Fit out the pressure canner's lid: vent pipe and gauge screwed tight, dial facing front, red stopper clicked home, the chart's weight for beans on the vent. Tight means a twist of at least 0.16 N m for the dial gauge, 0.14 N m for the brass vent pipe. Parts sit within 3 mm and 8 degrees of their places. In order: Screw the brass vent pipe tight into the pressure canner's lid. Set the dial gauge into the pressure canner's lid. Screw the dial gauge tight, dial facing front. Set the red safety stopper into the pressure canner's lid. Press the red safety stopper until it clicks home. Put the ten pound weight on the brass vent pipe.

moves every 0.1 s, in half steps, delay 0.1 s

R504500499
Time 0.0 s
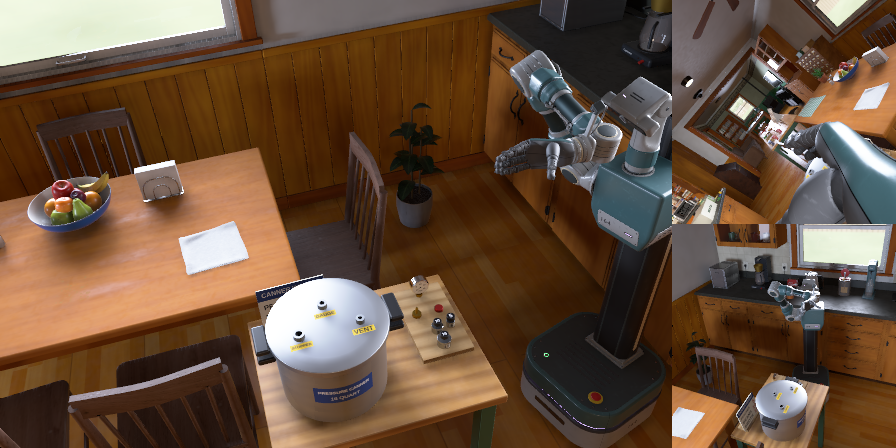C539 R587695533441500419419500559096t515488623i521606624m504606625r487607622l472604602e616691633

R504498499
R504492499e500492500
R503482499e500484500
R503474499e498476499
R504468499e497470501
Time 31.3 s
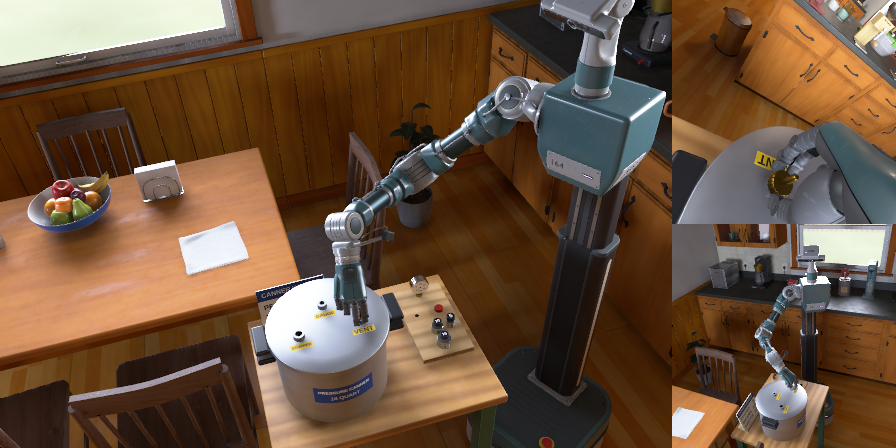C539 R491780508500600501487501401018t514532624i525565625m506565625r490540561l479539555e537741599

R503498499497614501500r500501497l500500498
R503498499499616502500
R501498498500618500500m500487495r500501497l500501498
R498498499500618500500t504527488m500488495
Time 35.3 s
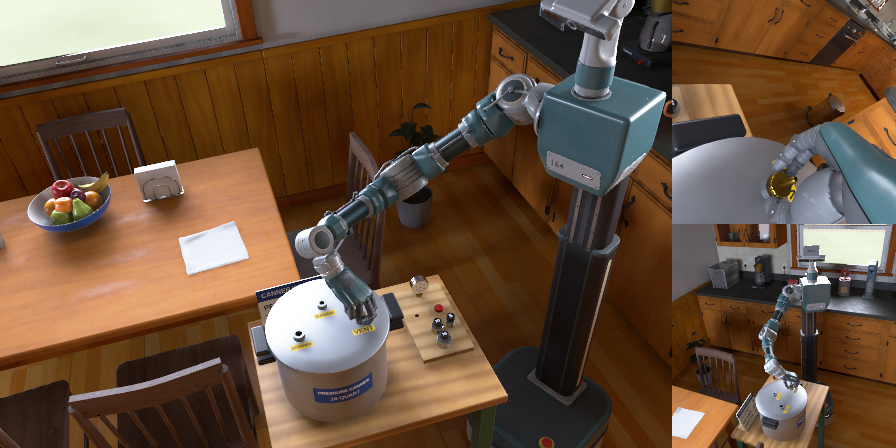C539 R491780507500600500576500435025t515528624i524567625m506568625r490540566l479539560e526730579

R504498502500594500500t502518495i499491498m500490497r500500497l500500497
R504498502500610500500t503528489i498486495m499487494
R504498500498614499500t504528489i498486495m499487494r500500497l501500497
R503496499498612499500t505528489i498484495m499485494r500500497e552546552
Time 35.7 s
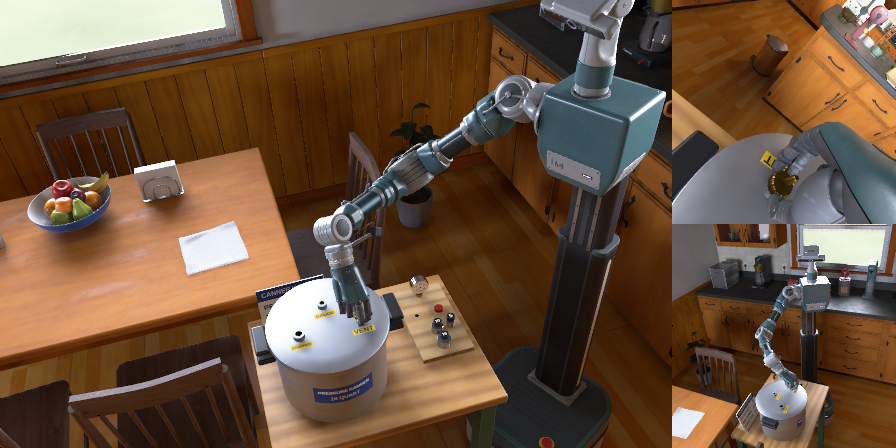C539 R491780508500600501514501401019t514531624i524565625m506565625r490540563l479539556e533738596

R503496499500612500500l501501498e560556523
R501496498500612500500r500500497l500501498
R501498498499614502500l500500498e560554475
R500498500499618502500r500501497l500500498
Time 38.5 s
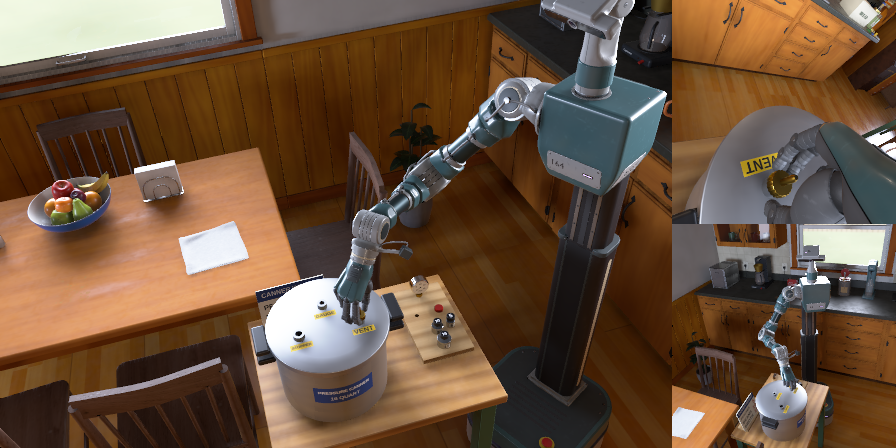C539 R491780508500600501467501406028t515525624i525568625m505567625r490541560l479540554e539743600

R503496499497388501500
R503496499498388499500
R501496498498386499500
R504496497498390499500t500502501i499498501m501501501r500499506l501499505
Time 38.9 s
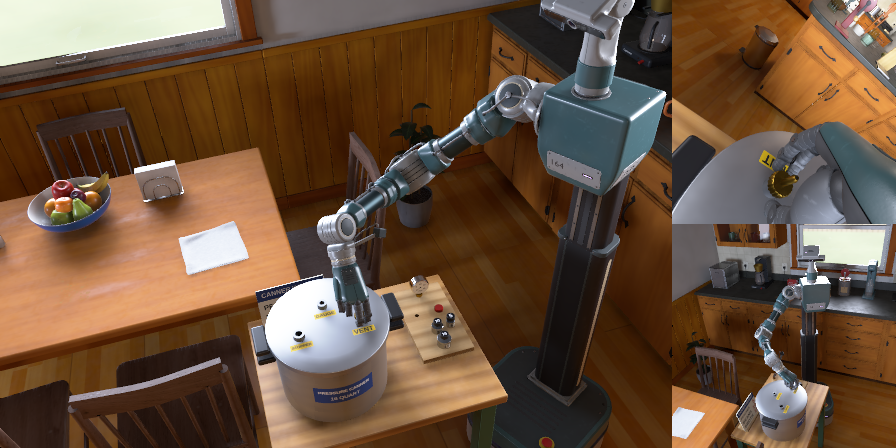C539 R491780508500600501545501411028t515525624i525568625m505567625r490541560l478540555e529734589

R504496497497406501500t500503501i499496501
R504496500499430502500t500504500i499495500l500500504
R504498502500462500500t500505500i500495500
Rt500502499i500497499m500499499
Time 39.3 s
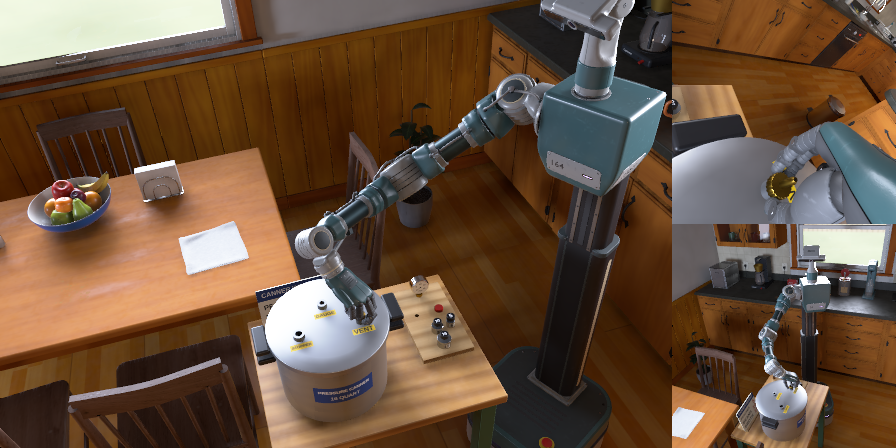C539 R491780507500600499583500444024t515527625i524565626m506568626r490540566l479539560e525728576

Rt501512497i499493498m500494498r500500498l500500498
Rt502521493i498488496m500489496r500500497
R503498499501506503500t502517495i498490497m500493498l501500497
R503498499501528503500t502515496r500500497
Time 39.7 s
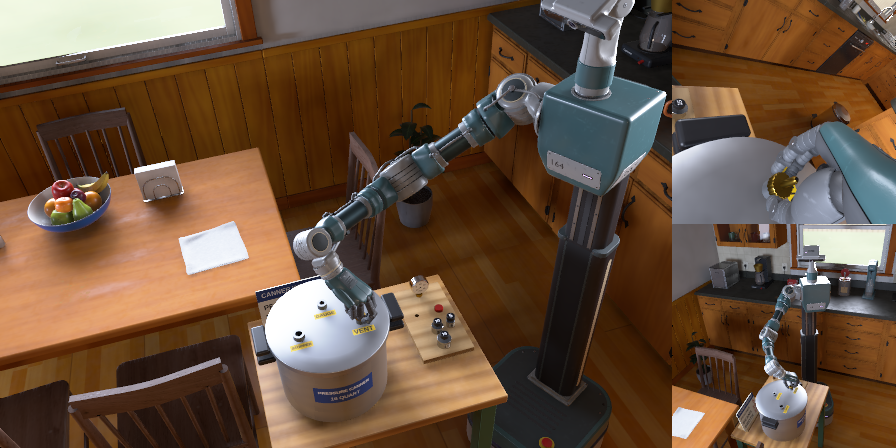C539 R491780508500600500583500444020t515530624i524564626m506565624r490540564l479539558e525728576

R503498499500556500500t502518494i498489496m500493497r500500497l501501497
R502498501500586500500t502521493i498487496m499491497r500500497
R502498501500604500500r500500497l500500498
R502498501498612499500t503522492i497486495r500500497l500500498
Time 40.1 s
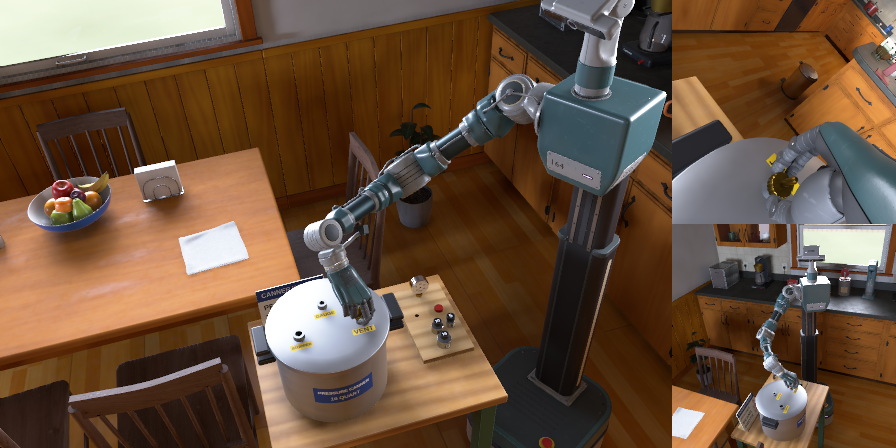C539 R491780508500600501541501409019t515530624i525564626m506565624r490540560l479540555e530735590

R502498501498612499500t504526489i497484494m500489495l500500498e547540565
R503498499500610500500t504528489i497483494m500488495r500501498l500501498e559554533
R501498498500612500500l500501498
R500498500500614500500t503527489i496483494r499501499e560556484
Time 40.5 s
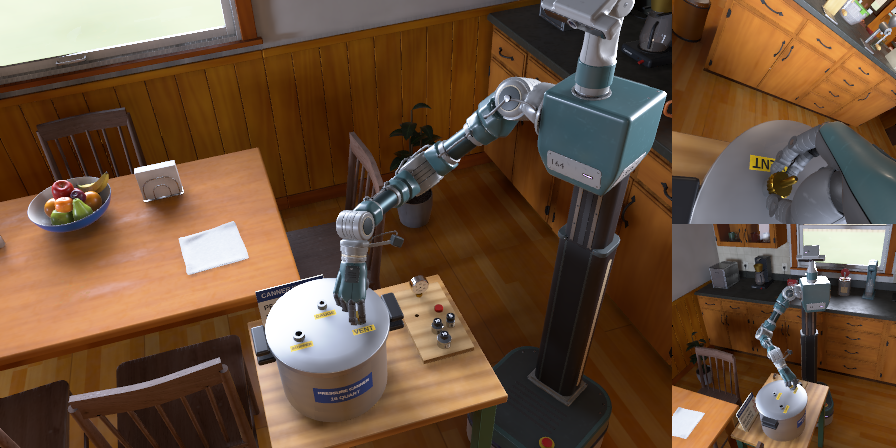C539 R491780508500600500464500407018t515530624i525563626m506565624r491541558l479541552e541745599

R500498500500616500500
R499498502500616500500r499501499l500501499
R498498504500618500500
R498500504502618501500
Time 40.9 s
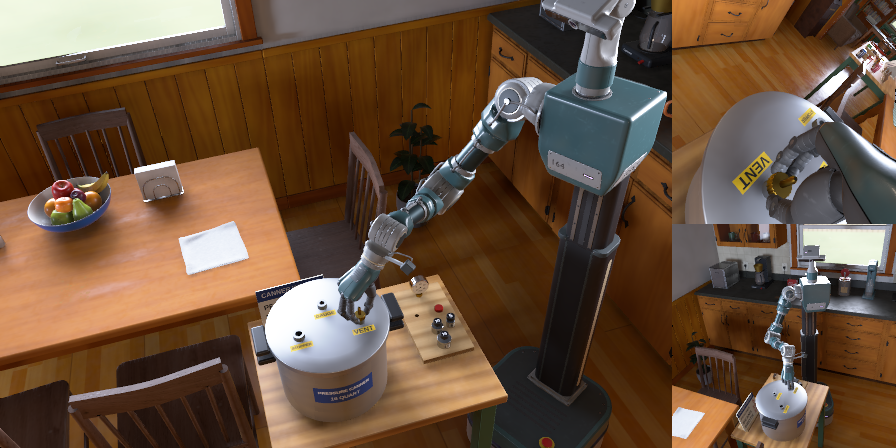C539 R491780507500600499407500463018t515530624i525564626m506564624r490542556l478542551e553755587

R498500504503618499500t503526490i497484494m500491496r500502499e526510390
R498498504503616499500m500491496
R498500504503616499500t503528489i497483494m500490496e506478386
R500500504503616499500i497484494
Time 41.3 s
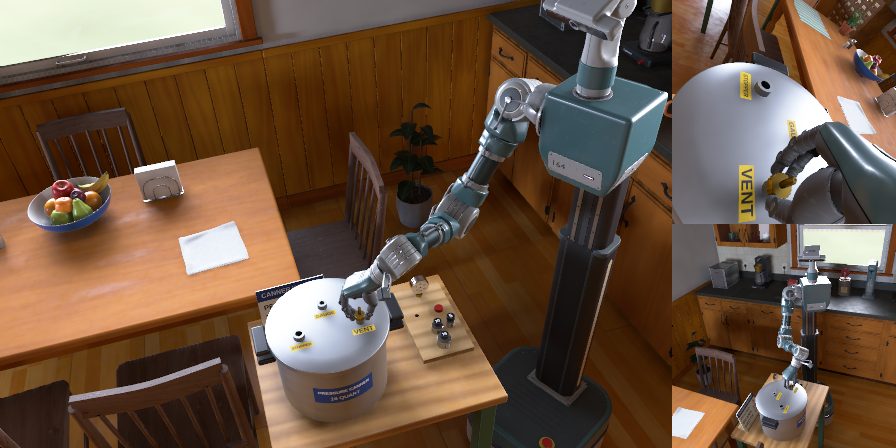C539 R491780507500600499410501545018t516529624i525563625m506563624r490543556l478542551e558756564

R500498504503614499500t502524492i497487496m500492497
R500498504503598499500t501510498i499496499m500497499e504452394
R500498504503572499500t501500500i500501500m500501500e513458410
R503500504502520501500t501500500i500502500m500502500e508486468
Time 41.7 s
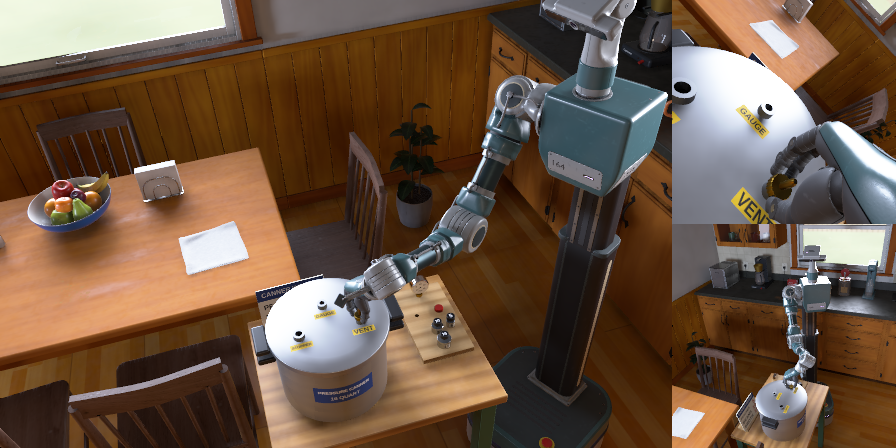C539 R491780507500600499459501591021t515527625i525562625m506563624r490543556l478542551e560747542

R501500503502468501500t501500499i500503500m500503500e493516535
R500500504502424501500t501499499i500503500m500503500e489538582
R501500503500396500500t500500499i500503500m500502500
R504500502500384500500m500499500
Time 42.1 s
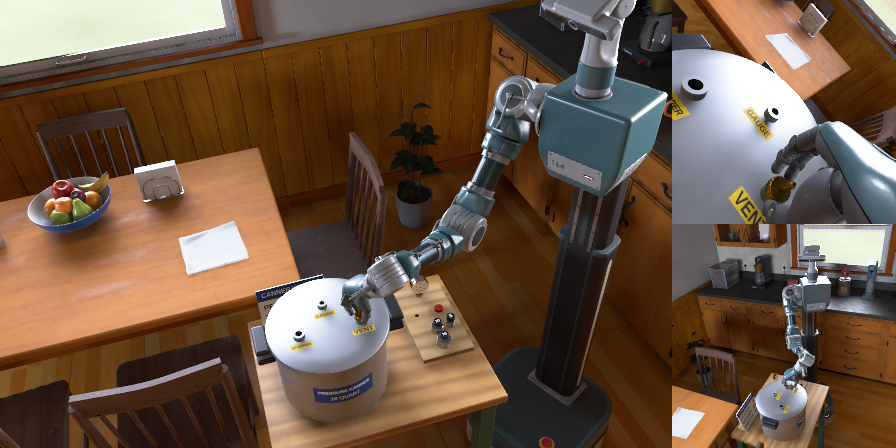C539 R490780508500600500425500566028t516523624i525566625m506567624r490543556l478542551e559753555

R504498500499382502500e480524625
R504498497501382503500
R503500499501380503500t499503500e462494625
R504500497500380500500
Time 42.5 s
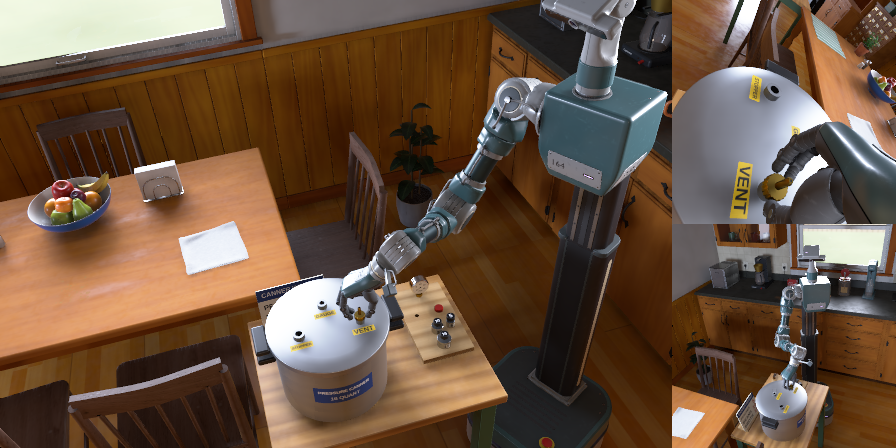C539 R490780508500600501401500489026t516525624i525567625m506565624r490543556l478542551e555756580

R506498497500380500500
R506496497497380501500t500501500
R505496498497382501500t500499500i500501500r500499501l500500501
R503496499498384499500
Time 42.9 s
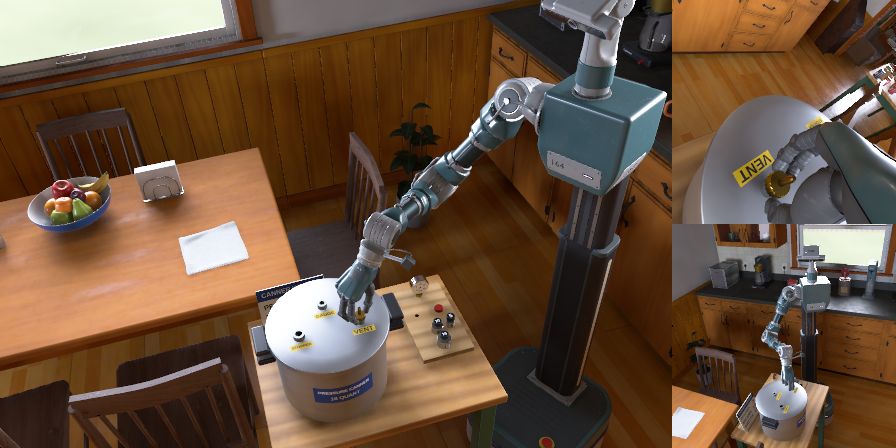C539 R491780508499600501442501419025t515526624i525568625m506565624r490543556l478542551e544748598

R503496499498386499500
R504496497497388501500t501499500
R505498498497388501500e456464450
R504498500498386499500
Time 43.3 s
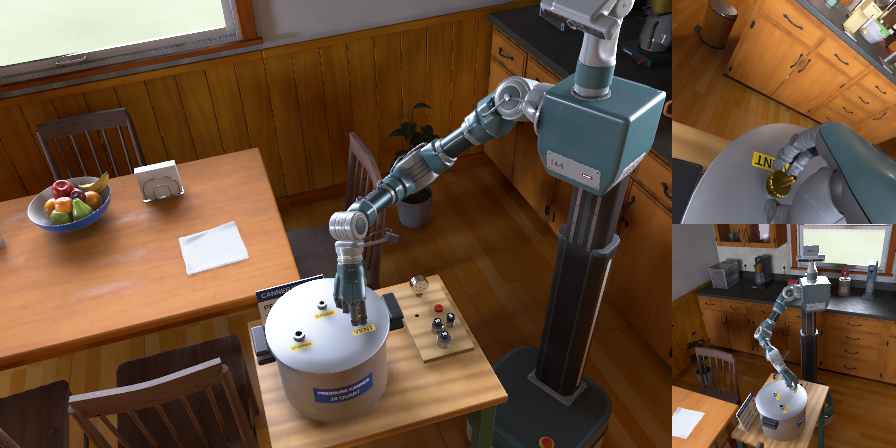C539 R491780508499600501518501402027t516525624i525568625m506566624r490542557l478542551e533738595

R505498498498386499500t499500500i499499500m501503501r500499505l501498504
R503496499498400499500t499504500i499495500m501502501r500498509l501497508
R503496499500420500500i499495500
R502496501500468500500t500504500i500495500
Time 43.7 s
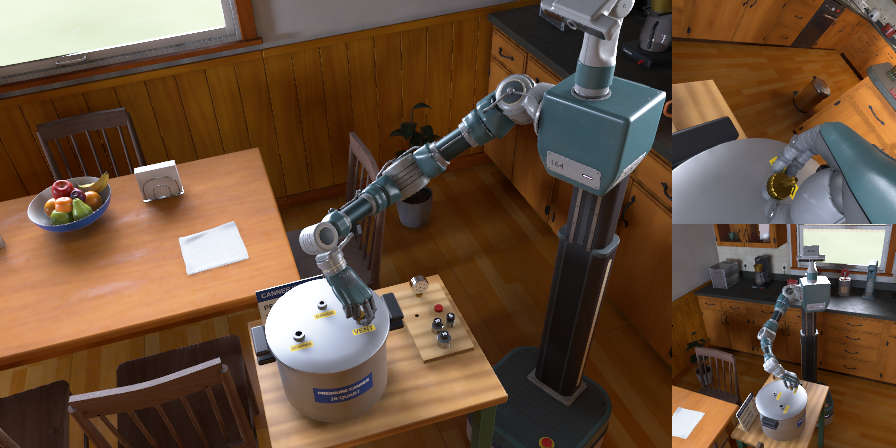C539 R491780507500600500578500437024t515527624i524565626m507568625r490540565l479539558e526730578

R502498501499522502500t500501500i500498500m500499500
R503500504500570500500t501513497i499493498m499494498r500500499l500500499
R503498504500598500500t503524492i498488496m499489496r500500497l501500497
R502498501500610500500t504527490i497485495m499488495
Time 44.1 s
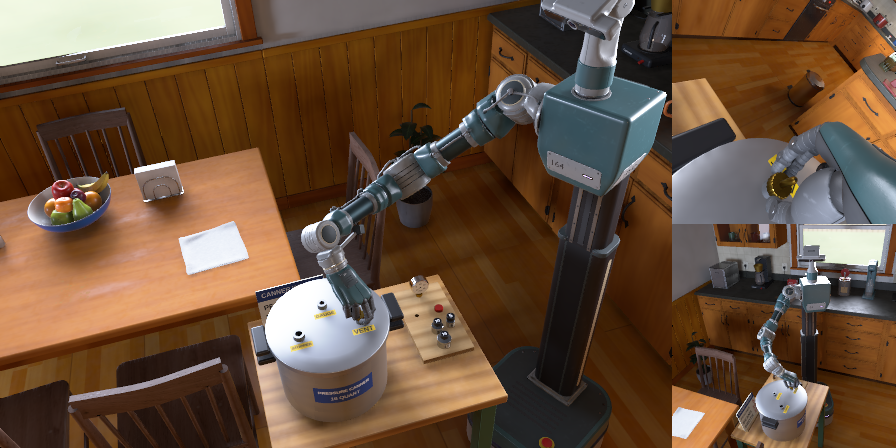C539 R491780508500600500548500413020t514530624i525564626m506566625r490540564l479539558e529735588

R503498499500612500500t504526490i497484494m500487495r500500497l501501497
R503498499500612500500r500500497e552546548
R501498498500612500500l501501498e562556519
R500498500500612500500r500500497l500500498
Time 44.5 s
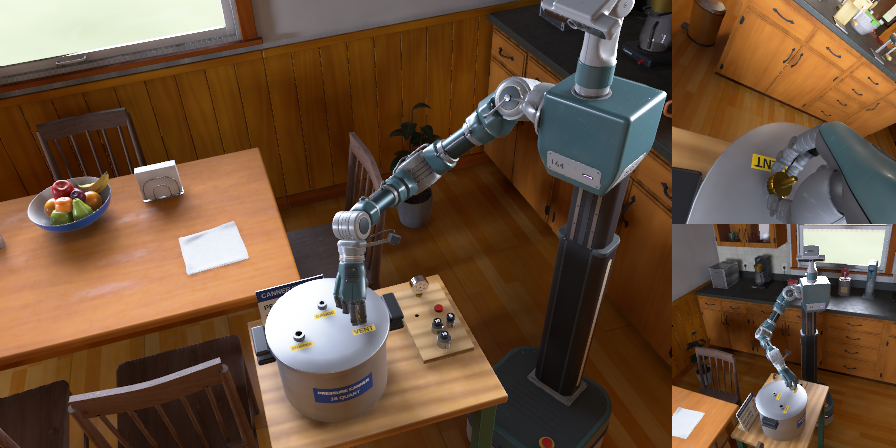C539 R491780508500600500471501404018t514531624i525564625m506565624r490540561l479540555e540744599

R500498500500614500500t504526489l500500498e561554471
R499498502499616502500
R499498502500618500500m499489495r500501498l500501498
R498498504502618501500
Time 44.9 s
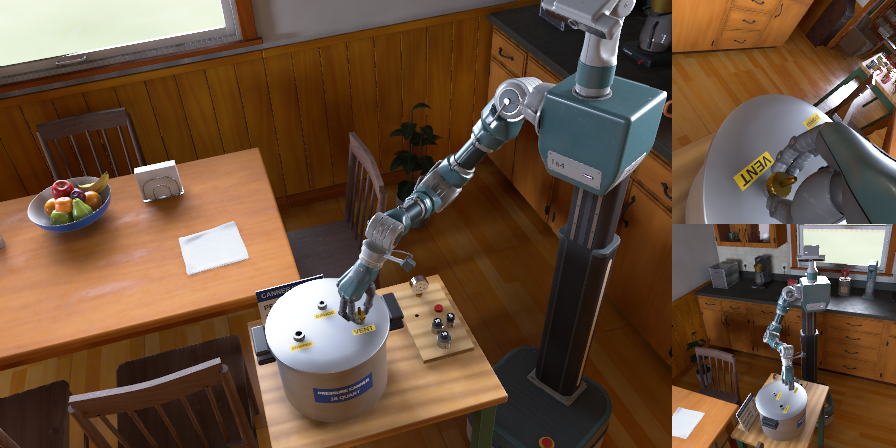C539 R491780507501600499410500456018t515531623i525564625m506565624r490541558l479540553e552755589

R498498504502618501500t502519493i497488495m500493497r500501498
R498498504502616501500i497488496r500501498l500501499e517498391
R498498504503616499500t502523492i497487496m500493498
R498498504503616499500t502520493i498488496m500494498r499501499
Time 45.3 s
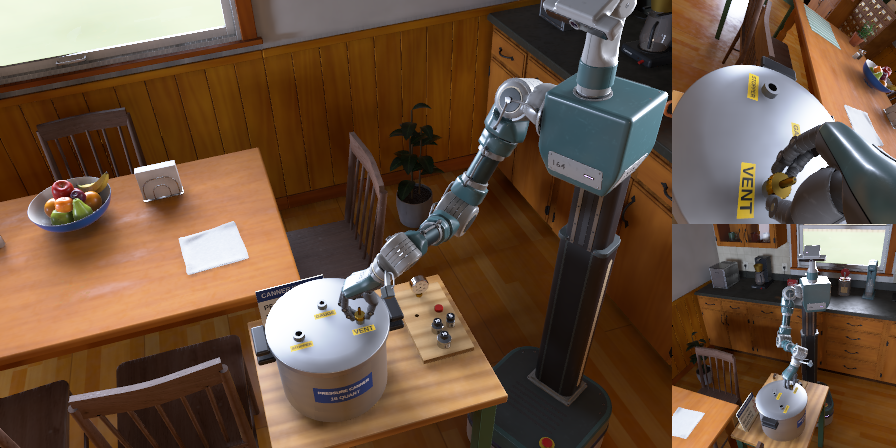C539 R491780507501600499407501537019t515529624i524563625m506563624r490542556l478541551e558756566

R500498504502616501500t502524492i498487496m500494498r499501499e497460385
R500498504502606501500t501513497i499494498m500497499r500501500e496454396
R500498504502586501500t500501500i500501500m500500499r501500500e510452399
R502500505501556498500t501500500i500502500m500501500e516462422
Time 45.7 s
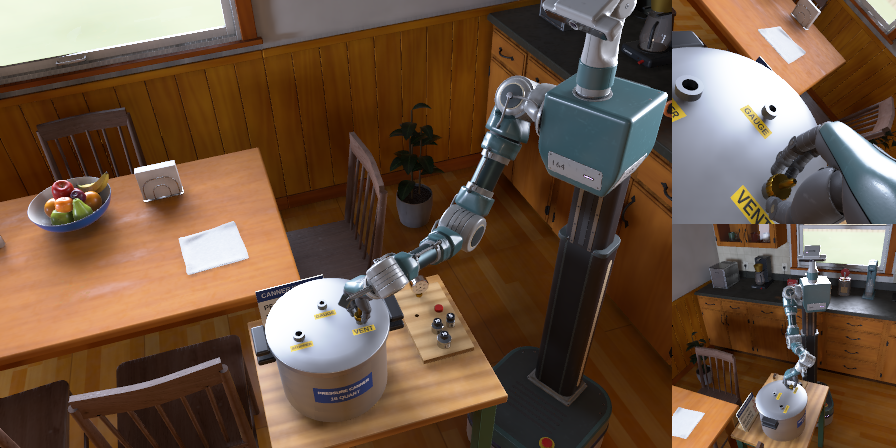C539 R491780507500600499457500590021t514527624i524562625m506563624r490543556l478542551e559748544

R503500504501524498500t501500499i500503500m500502500r500499500
R501500503502506501500t501500499i500503500m500503500
Rm500501500
Rt502502499
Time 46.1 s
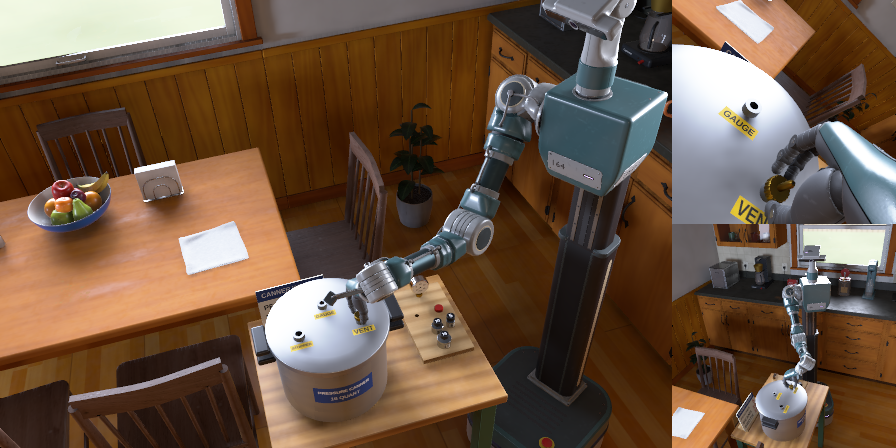C539 R491780508500600500467500594027t514524624i524566625m506566624r490542556l478542551e561745539

R501498498500488500500
R503498499500466500500e493522539
R502498501499438502500t502503500e485536576
R503500504499414502500
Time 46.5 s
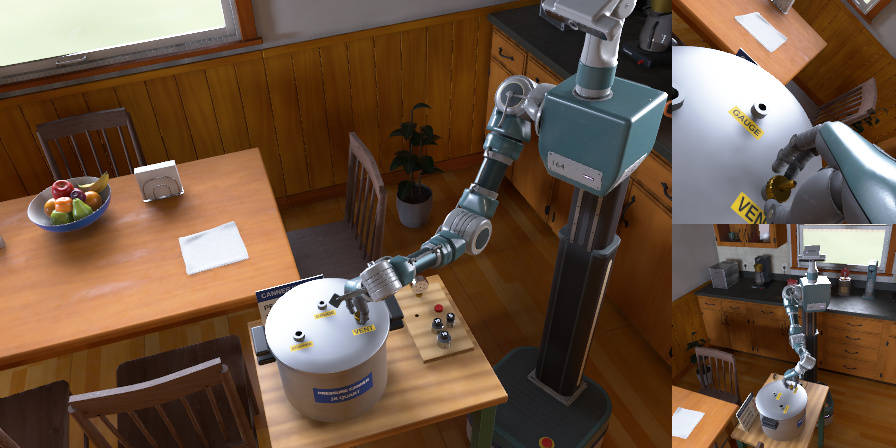C539 R491780507499600500446500584026t516524623i524567625m506565624r490542556l478542551e559750547

R504498502500400500500t500503500e496542602
R504498500500394500500
R503498499499392502500t498504499
R503498499499394502500
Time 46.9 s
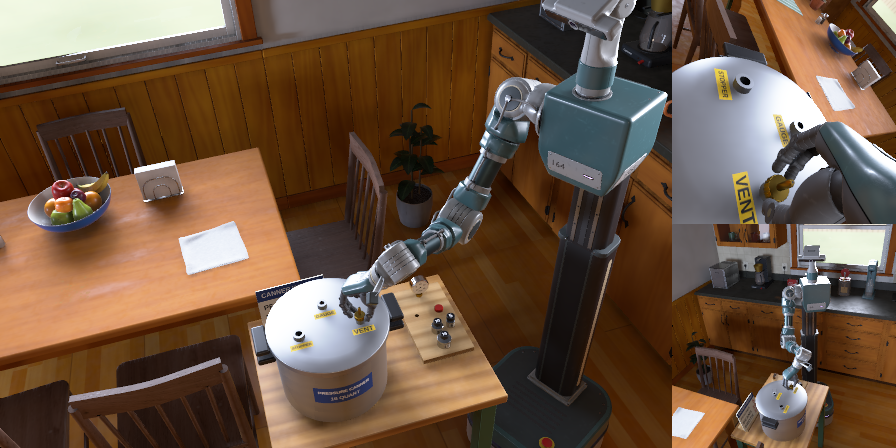C539 R491780508500600500404500527026t517525624i524567625m506565624r490542556l478542551e559757568

R504498500499394502500e473498608
R503498499499394502500t498503500
R503498499499392502500
R503496499499392502500
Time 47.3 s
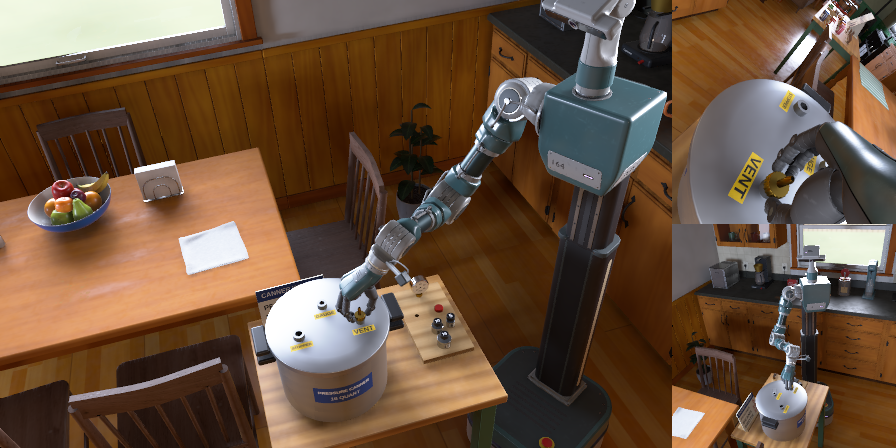C539 R491780508500600501411500453024t515527624i524567625m506565624r490542556l478542551e552755589

R503496499497404501500t500501500
R503496499498424499500t500499500
R503496499498448499500t501498500i499499500
hold
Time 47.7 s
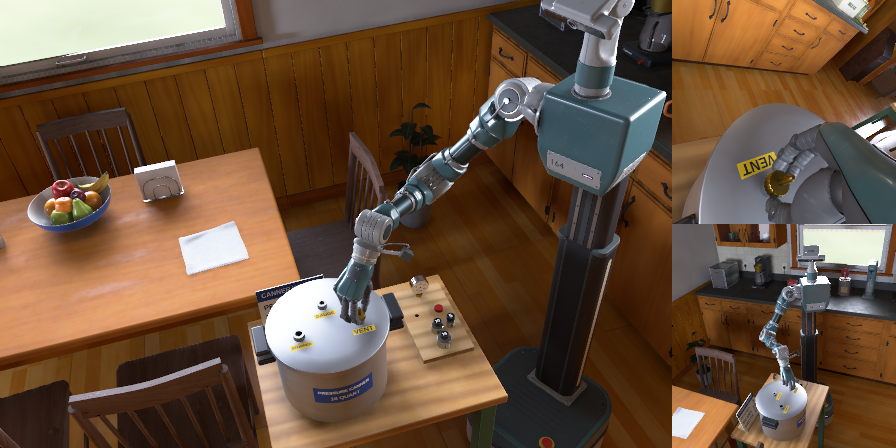C539 R491780508500600500450500414024t515527624i524567625m506565624r490542556l478542551e543747598

hold
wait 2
R503498499
hold
R505498498
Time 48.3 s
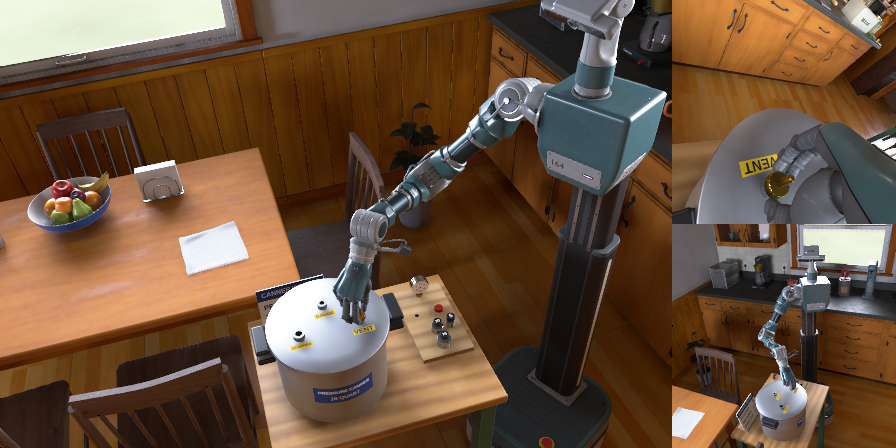C539 R491780508500600500452500412025t516526624i524567625m506565624r490542556l478542551e543747598

hold
R504498500500498500500
hold
hold
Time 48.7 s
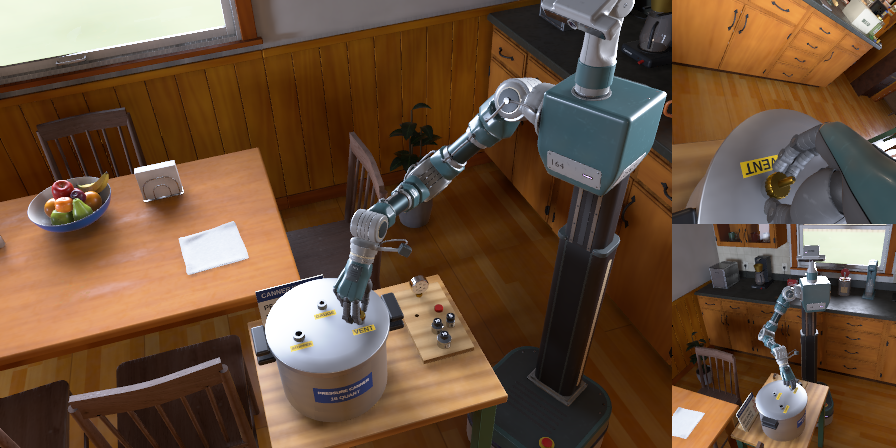C539 R491780508500600500452500412025t516526624i524567625m506565624r490542556l478542551e543747599

R501500498t499501501i500498500m500503502r500499510l501497509
Rt499503501i500495500
R501500498t500504500
R503500499500502500500t500503500i500501500
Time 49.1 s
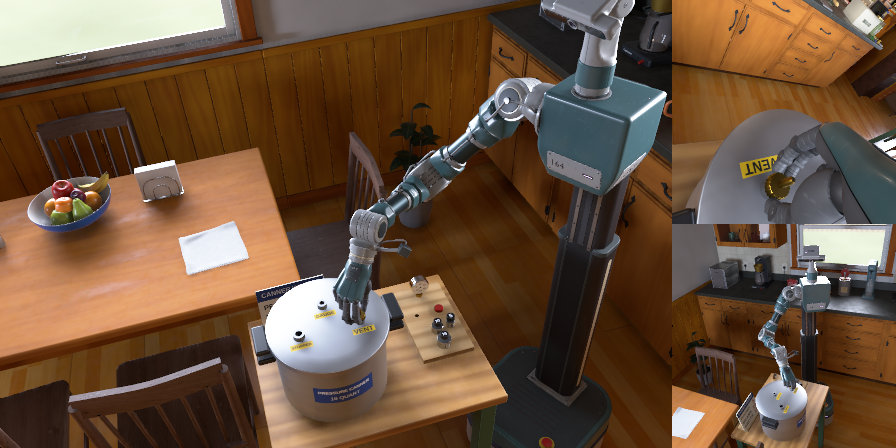C539 R491780507500600500452500412024t515527625i524565626m506568626r490541565l479539559e543747598

R503500499500508500500t501513497i499495498m500494498r500500499l500501499
R503500499500516500500t502525491i498488496m500488495r500500497l500500498
R503500499499526502500t504535485i497482494m500483493l501500497
R501498498499534502500t506537483i497480493r500500497l501500497
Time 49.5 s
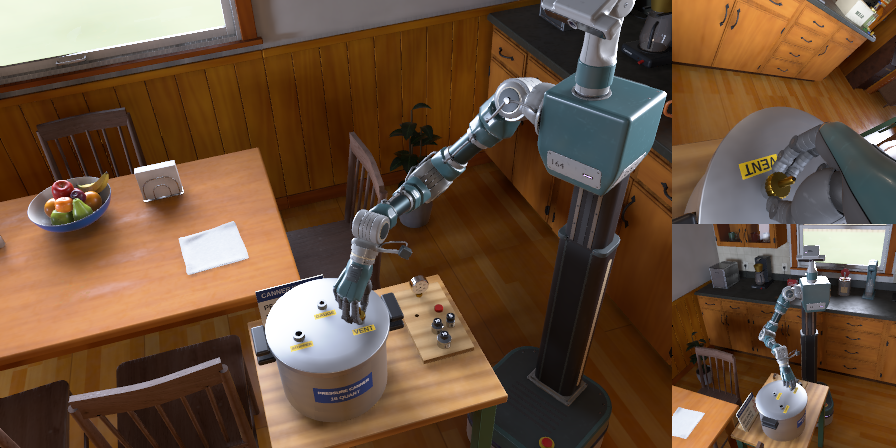C539 R491780507500600500443500418018t514530624i524564625m506563624r490541563l479539558e545748597

R501498498500538500500i497479493m499485494r500500497
R501498498500538500500l500500498
R501498498500538500500r500500497l500500498
R500500500500538500500t507537482m500487494l500501498
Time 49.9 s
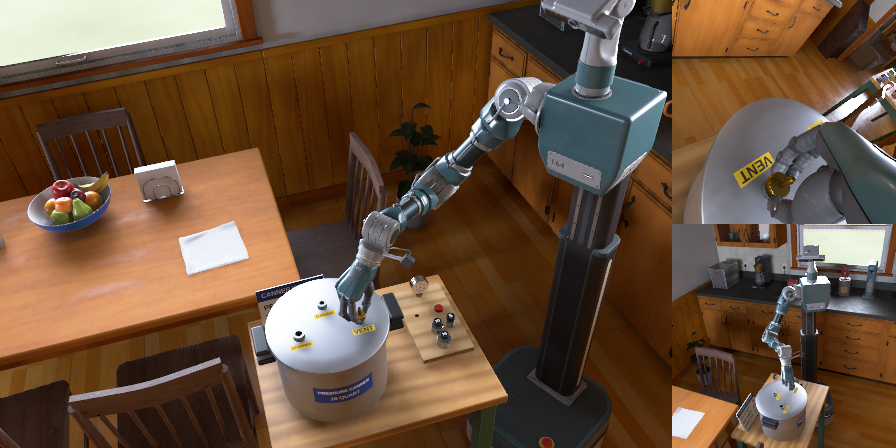C539 R491780507500600499424500435017t513530624i525563626m505562624r490540560l479539555e549752594

R501500498500538500500
R501500498502538501500i496480492r500501497l500501498
R501500498502536501500
R501500498500534500500
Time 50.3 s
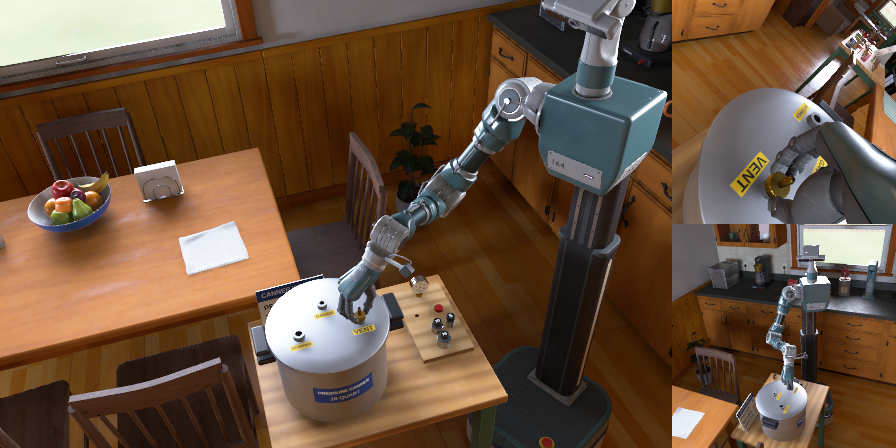C539 R491780507500600500410500457017t513530624i525563625m506562624r491541557l479540552e552755588

R500500500500524500500t509537482r499501499l500501499
hold
hold
R499500497500528500500
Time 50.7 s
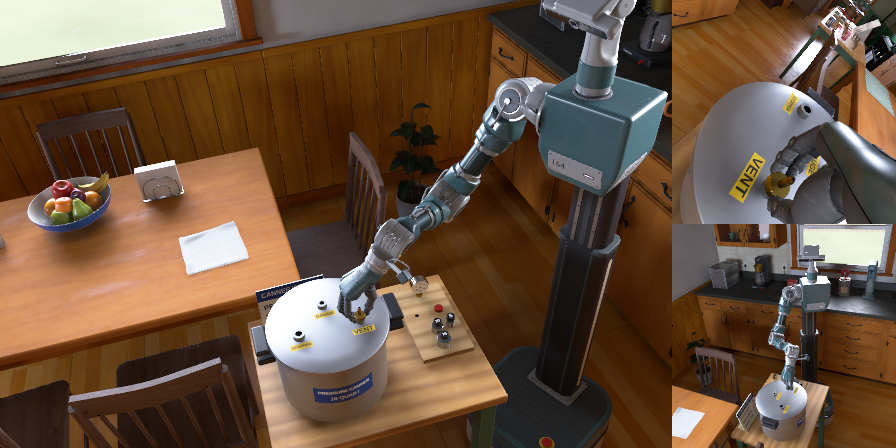C539 R491780507500600500406500467017t514530624i525563625m506562624r490542556l478541551e554756585

R499500497500550500500
R499500497500542500500
hold
hold
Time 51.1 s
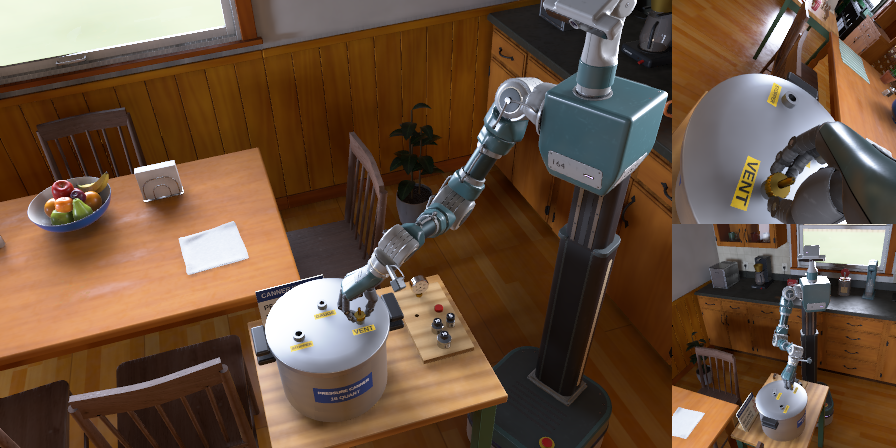C539 R491780507500600500400500491017t513530624i525563625m506561624r490542556l478541551e556757578

hold
R500500500502516501500
R502500501502532501500t510538482m500488495r500501499
R503500499500538500500
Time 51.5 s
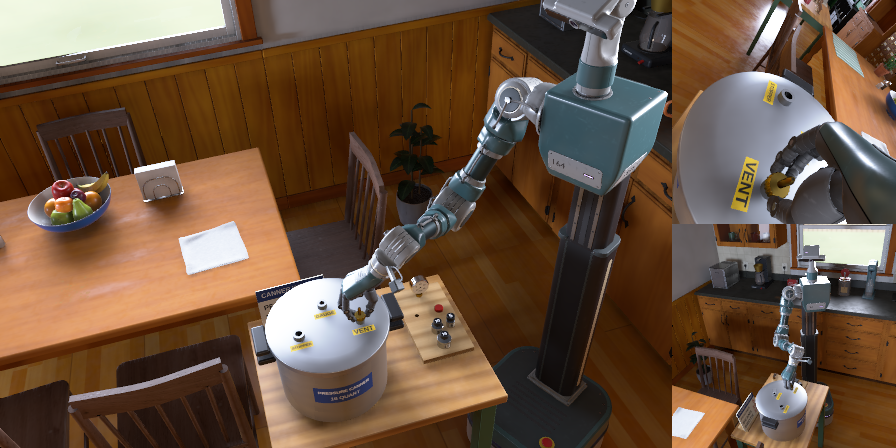C539 R491780507500600500400500501017t514530624i525563625m506562624r490542556l478541551e557757575

R503500499500536500500
R502500501500524500500
hold
hold
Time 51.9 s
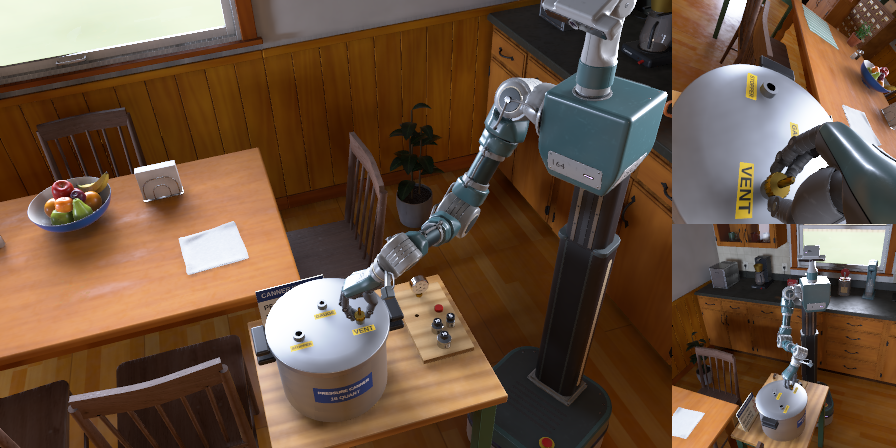C539 R491780507500600500402500518017t513530624i525563625m506562624r490543556l478541551e559757571

R502500501500518500500t511538482i495479491e488492493
R504500502500530500500e480486487
R502500501500524500500
hold
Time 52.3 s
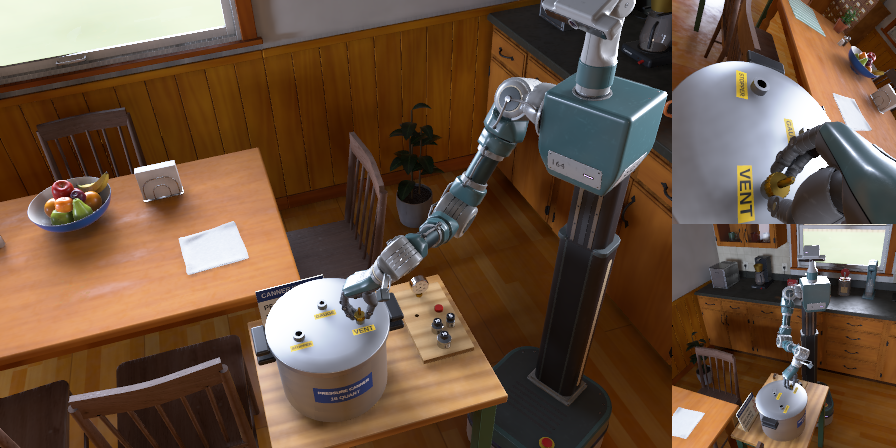C539 R491780507500600500405500531017t513530624i525563625m506562624r490543556l478541551e556756569

hold
R502498501t510530488i496484494m499490496
R502492501t503511498i499494499m500497499
R504474502t500499500i500501500m500501500
R504456505498502504500t500499500i500501500
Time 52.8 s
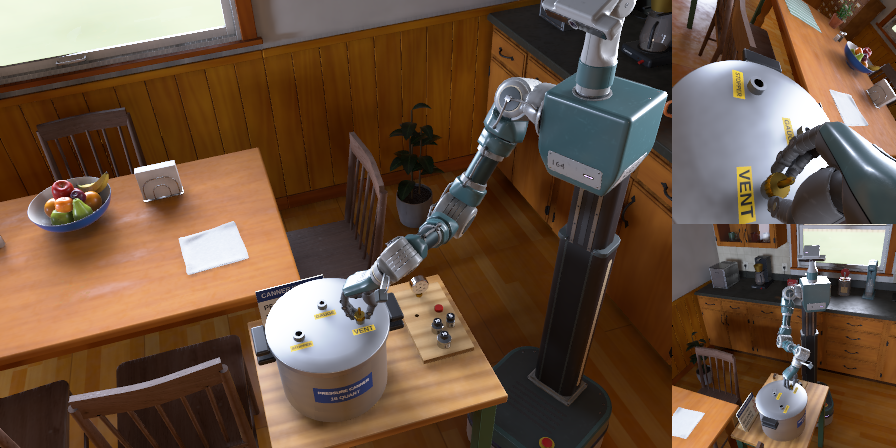C539 R491779507500600500405500532019t513529624i525564626m506563624r490543556l478541551e556756569

R512448515493500514500t500499500i500501500m500502500
R524462528487496525500t500494500i500505500m500506501r500499502l500499502
R534484547485492533500t501490500i500510500m500512501r500499504l501497503e533528592
R543500561488490536500t502486500i499514500m500516501r500497505l501498505e543526615
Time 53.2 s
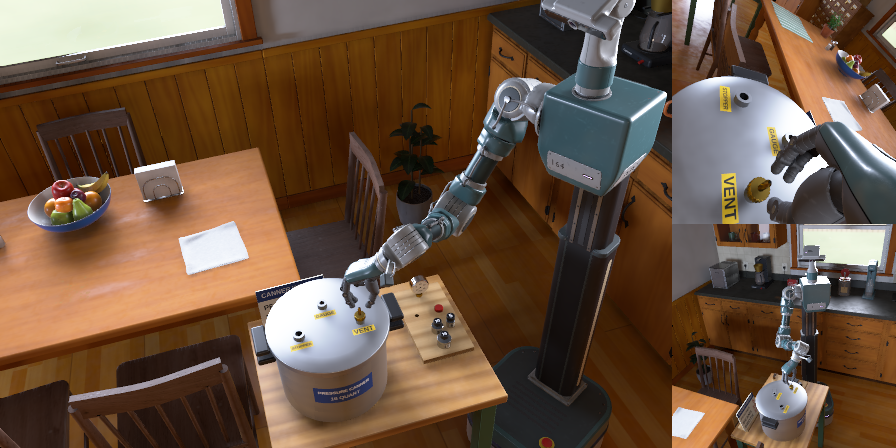C539 R493771511488599493405491531026t513526624i525567626m506567625r490542557l478541552e560759579

R551510572492488537500t502484500i499517500m500518500r500499506e554516630
R555514576495488536500t501484500i499516500m500517500r500500504l500500502e559504637
R558526583498486535500m500509500r500500504l500500502e561488643
R562536584503486533500r500500502e559474642
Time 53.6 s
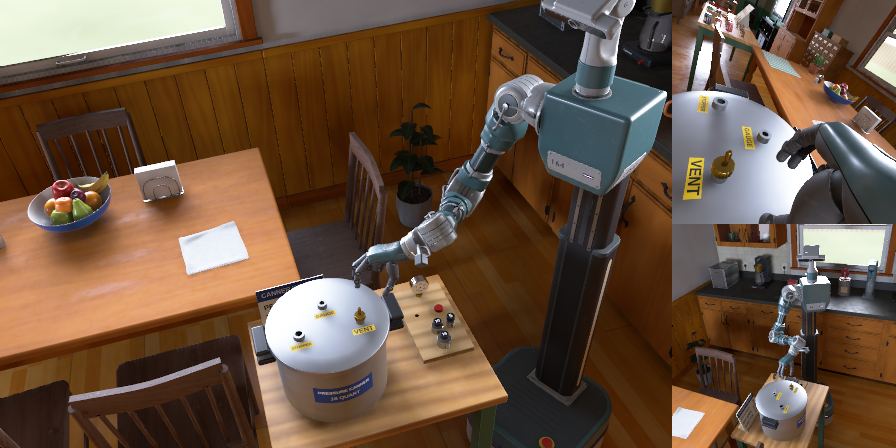C539 R503772526464592485408468524066t515507624i524587626m506588625r490541563l479539557e572760607

R562546584508486527500r500500502l500500502e555462628
R560556579512486520500e546454610
R558562575516486513500l500500502e537452594
R554564574520486506500e526450579
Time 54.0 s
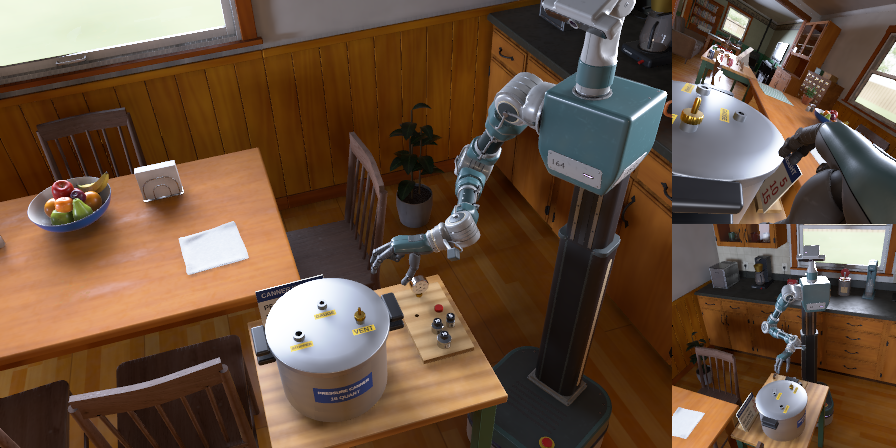C539 R515783544450585486414451511071t515503624i524590626m506590625r490541566l478539559e582751631

R554564574521486500500e517448570
R554564574522486493500l501500500e509446564
R552564573521484491500e502444557
R550562572520484488500e495444552
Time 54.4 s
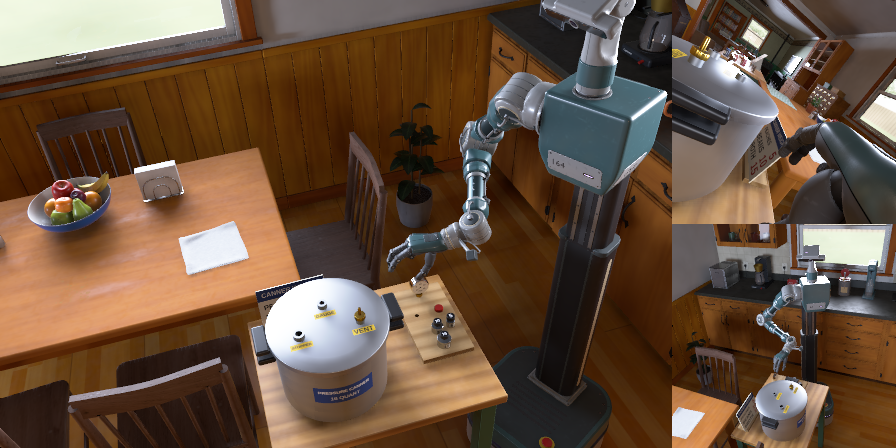C539 R526796560452587493413451495071t515503624i524590626m506590625r490541566l479539560e584740645

R548558568516484486500
R544554562513484484500
R537544551509486487500
R531536541506490489500
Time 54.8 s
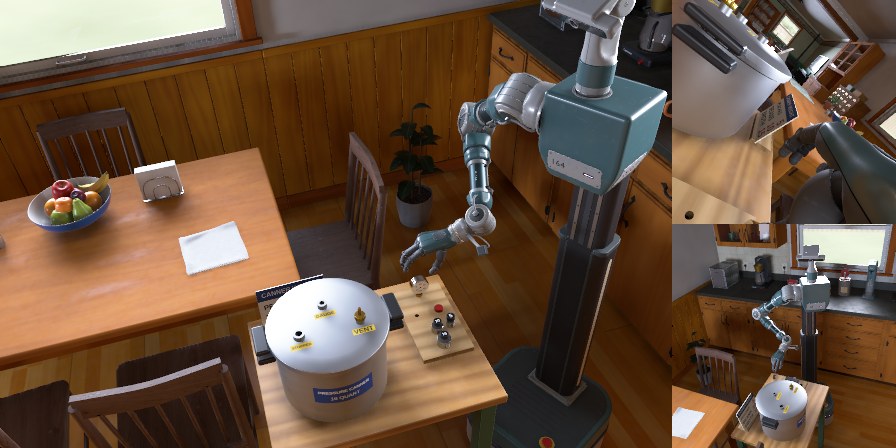C539 R536808574461592497410462479071t515503624i524590626m506589625r490541566l479539560e583730653

R521524529504494493500
R513516518503496495500
hold
R502502501
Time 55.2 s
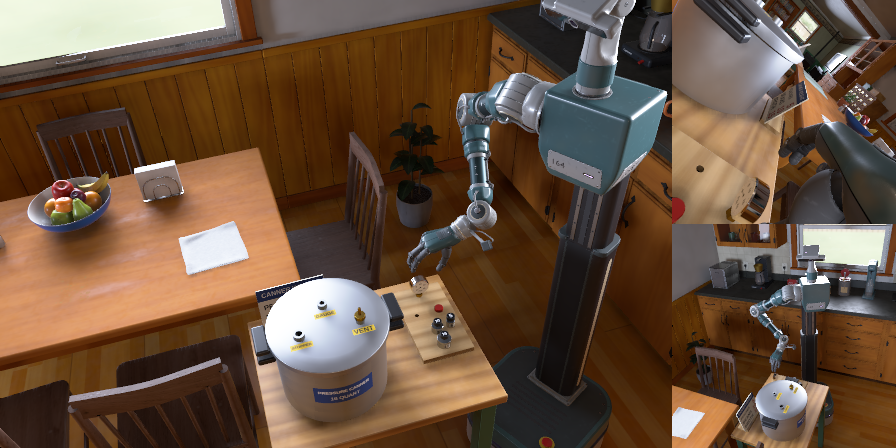C539 R540813580466594498409466474071t515503624i524590626m506589625r490541566l479539560e583727655

hold
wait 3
R497500496
hold
hold
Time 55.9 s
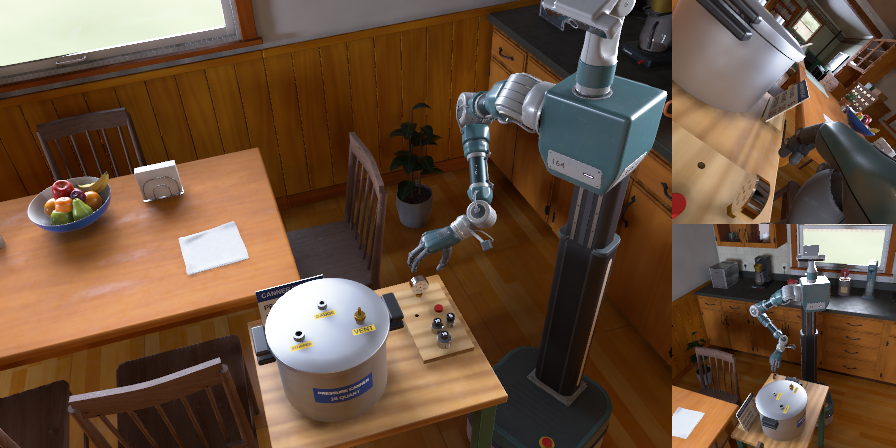C539 R539813580466594498409467474071t515503624i524590626m506589625r490541566l479539560e582727654

hold
R497506496501500494500
R493512496503500486500
R487518495503500477500
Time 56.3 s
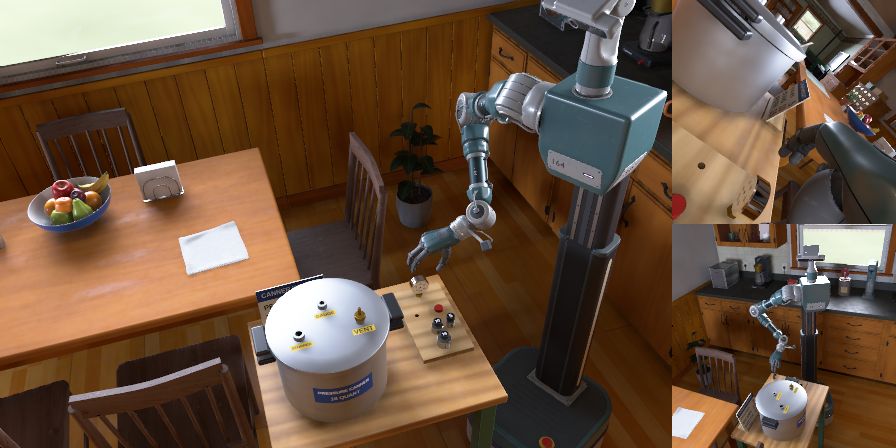C539 R539814580469595498408469474071t515503624i524590626m506589625r490541566l479539560e581727654

R485520494503500472500
R483522493503500472500e447488493
R485524494503500472500
R488528493504500475500
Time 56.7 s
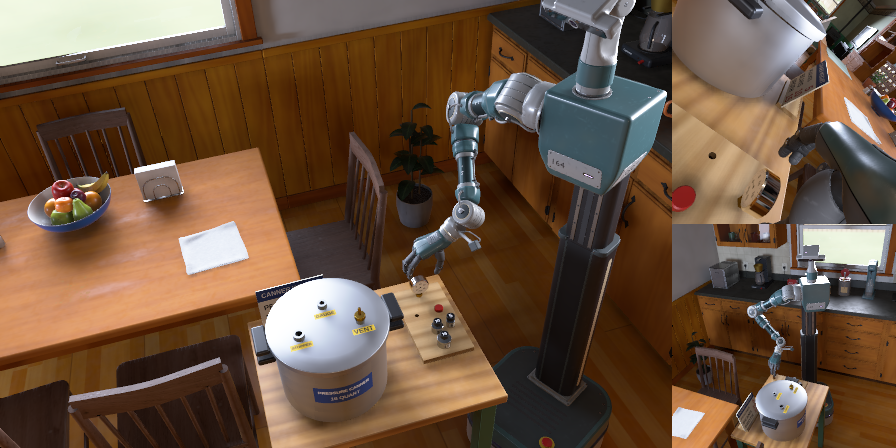C539 R536819579487599501404487474071t515503624i524590626m506589625r490541566l479539560e571725653

R489532494503500477500
R493532496
R498530499t500503500i500499500m500497500
R504522500t500505500i500497500m500495500
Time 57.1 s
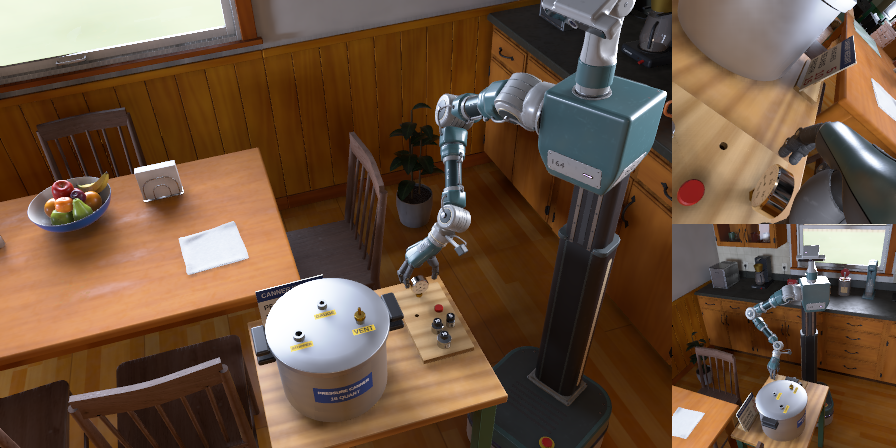C539 R535825579500600502403501474071t515503624i524590626m506589625r490541566l479539560e569728650

R503510499500500500500t500505500m500495500
Rt500505500i500497500m500495500
Rt500505500i500497500m500495500
R501500498t500505500i500496500m500495500
